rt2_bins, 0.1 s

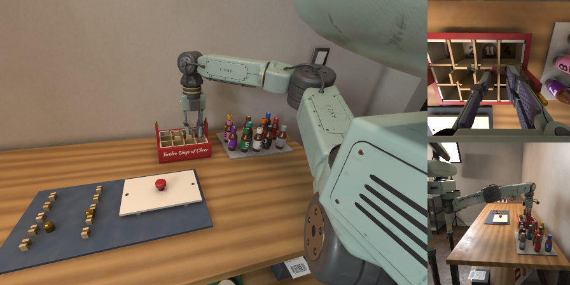R 799 114 80, 0 -1 -100, 1 -100 1, 30. Base. Camera 131 222 418, 83 -24 -50, -26 -97 3

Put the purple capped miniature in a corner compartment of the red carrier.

0 128 128 141 128 128 133 191 128 128 128
